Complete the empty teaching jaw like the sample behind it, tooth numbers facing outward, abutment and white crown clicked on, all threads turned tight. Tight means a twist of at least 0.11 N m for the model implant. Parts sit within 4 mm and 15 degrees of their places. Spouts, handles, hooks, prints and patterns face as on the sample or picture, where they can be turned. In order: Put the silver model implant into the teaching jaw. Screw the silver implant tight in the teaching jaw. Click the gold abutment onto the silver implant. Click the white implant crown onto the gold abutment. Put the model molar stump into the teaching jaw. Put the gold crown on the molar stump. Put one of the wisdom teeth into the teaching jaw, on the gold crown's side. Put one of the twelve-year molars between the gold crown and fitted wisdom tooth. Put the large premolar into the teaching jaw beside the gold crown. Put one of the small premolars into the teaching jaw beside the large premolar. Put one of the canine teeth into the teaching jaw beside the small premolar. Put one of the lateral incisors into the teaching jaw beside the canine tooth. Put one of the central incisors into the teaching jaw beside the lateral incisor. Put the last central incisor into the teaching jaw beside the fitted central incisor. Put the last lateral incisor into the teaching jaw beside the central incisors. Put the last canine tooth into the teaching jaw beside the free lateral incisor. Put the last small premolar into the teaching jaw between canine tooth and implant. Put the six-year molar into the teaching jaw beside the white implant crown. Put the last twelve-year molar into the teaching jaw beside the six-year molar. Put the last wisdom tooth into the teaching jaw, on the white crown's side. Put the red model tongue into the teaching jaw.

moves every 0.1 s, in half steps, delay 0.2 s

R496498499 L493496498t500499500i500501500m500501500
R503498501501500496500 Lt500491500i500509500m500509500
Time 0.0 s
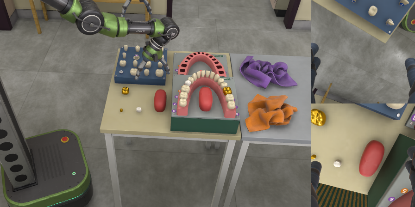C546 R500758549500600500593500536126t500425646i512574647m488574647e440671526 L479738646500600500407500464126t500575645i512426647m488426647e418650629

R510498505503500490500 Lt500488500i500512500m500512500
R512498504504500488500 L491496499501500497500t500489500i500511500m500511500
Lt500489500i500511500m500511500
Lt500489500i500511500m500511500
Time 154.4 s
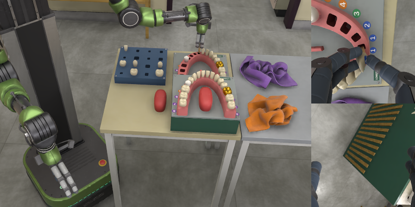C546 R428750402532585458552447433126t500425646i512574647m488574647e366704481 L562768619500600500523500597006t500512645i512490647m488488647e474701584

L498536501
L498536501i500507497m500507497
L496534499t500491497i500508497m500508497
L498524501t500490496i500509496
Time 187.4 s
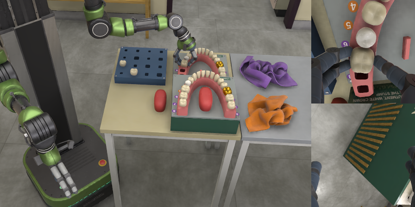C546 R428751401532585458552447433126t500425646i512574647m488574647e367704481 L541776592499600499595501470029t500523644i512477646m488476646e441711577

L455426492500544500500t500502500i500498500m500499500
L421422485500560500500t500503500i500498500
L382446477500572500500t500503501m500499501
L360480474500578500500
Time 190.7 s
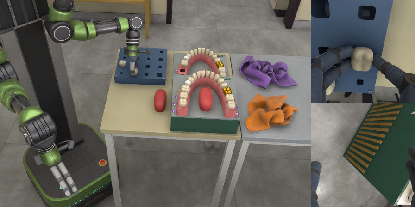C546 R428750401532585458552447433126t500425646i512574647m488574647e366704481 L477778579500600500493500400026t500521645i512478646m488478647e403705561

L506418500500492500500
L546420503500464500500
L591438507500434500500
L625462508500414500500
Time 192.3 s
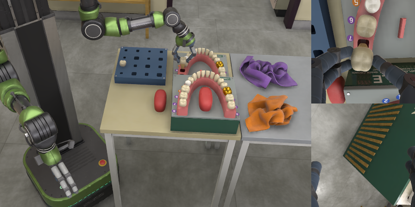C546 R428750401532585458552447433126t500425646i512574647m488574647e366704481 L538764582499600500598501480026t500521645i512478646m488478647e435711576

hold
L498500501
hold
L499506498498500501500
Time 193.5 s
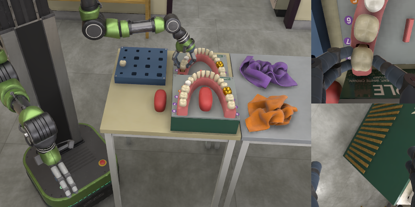C546 R428750401532585458552447433126t500425646i512574647m488574647e366704481 L538772582498600499598501481026t500520645i512478646m488478646e436711576

L498548501
L498542501
Lt500483494i500513497m500515496
hold
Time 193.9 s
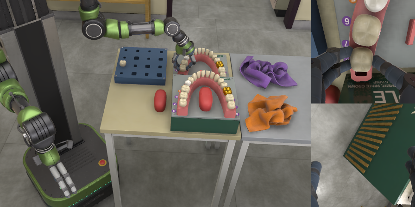C546 R427751401532585458552447433126t500425646i512574647m488574647e366704481 L538776582499600500598501481025t500520644i512477645m488477646e437711576

hold
L496510501t500491497i500507498m500508498
L496500501t500499500i500501500m500501500
L496498501t500501500i500499500m500499500
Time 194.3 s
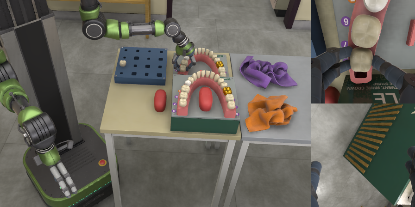C546 R427751401532585458552447433126t500425646i512574647m488574647e367704481 L539776582499600500598501481026t500520644i512477646m488477646e437711576

L496494501498502501500t500503500i500498500m500497500
L492472503500512500500t500503500i500497500m500497500
L484446503500526500500
L452422508501548504500t500503500i500499500m500499500
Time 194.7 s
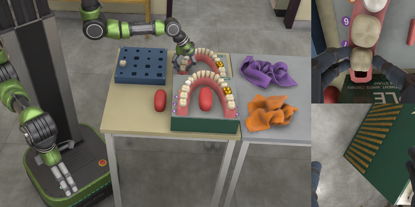C546 R428751401532585458552447433126t500425646i512574647m488574647e367704481 L539776582498600499598502480031t500522645i512475646m488475646e437711576

L417418516502568506500t500504500
L379442522504580505500
L353476527504586505500t500503501i500500501
L341506529504588505500
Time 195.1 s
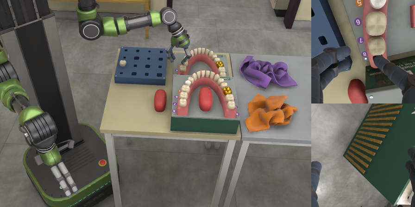C546 R428750401532585458552447433126t500425646i512574647m488574647e366704481 L529763584497600501587504451036t500526645i512473646m488473646e432711575

L339524530506590504500
L339532530506590504500
L338536528506590504500
L345536528508586504500
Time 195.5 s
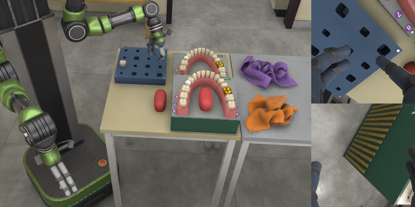C546 R428750401532585458552447433126t500425646i512574647m488574647e366704481 L502764589497600507549508413038t500528646i512473647m488473646e417709569

L352536525508580504500
L372534522508570504500
L394534517505558502500
L426536513503542503500
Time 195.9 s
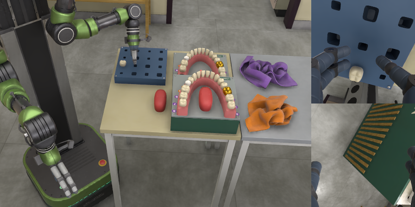C546 R428750401532585458552447433126t500425646i512574647m488574647e367704481 L475770594501599512500512401038t500528646i512473647m488473646e405705557

L454538507501528504500
L477528506
L491514505501506502500
L497504503
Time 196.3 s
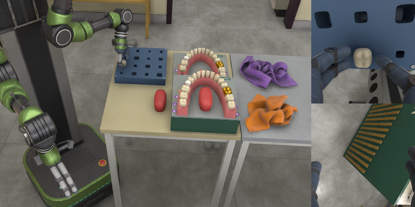C546 R428750401532585458552447433126t500425646i512574647m488574647e367704481 L463776595504599513476514404038t500528646i512473647m488473646e404702548

hold
hold
L499502503t500495500i500505500m500504501
L499504504
L499504504t500495500i500506500m500504500
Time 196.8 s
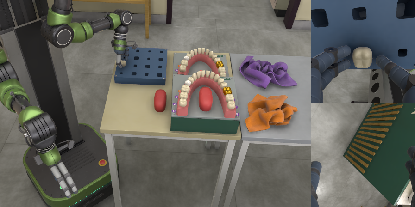C546 R428750401532585458552447433126t500425646i512574647m488574647e366704481 L462777596503599513474514404038t500528646i512473647m488473646e404702548

Lt500495500i500506500m500506500
Lt500495500i500506500m500506500
Lt500499500i500501500
Lm500506500
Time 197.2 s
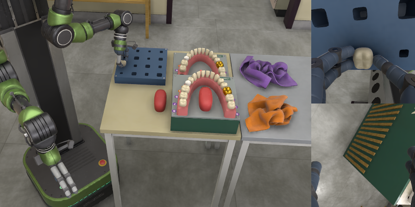C546 R428750401532585458552447433126t500425646i512574647m488574647e366704481 L463778596503599513474514404027t500523646i512479647m488479647e404702548

Lt500495499i500505499m500503499
Lt500487496i500510497m500507497
Lt500481493i500515495m500511495
L499498503
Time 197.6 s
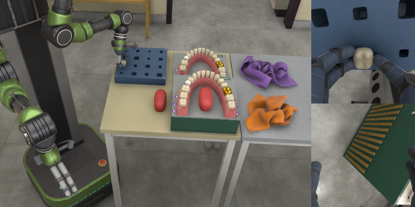C546 R428750401532585458552447433126t500425646i512574647m488574647e366704481 L462778596503599513474514404025t500522646i512480647m488482647e404702548

L499494503i500515495m500512496
L499480503
L498464501501500497500m500513496
L499434496506496494500
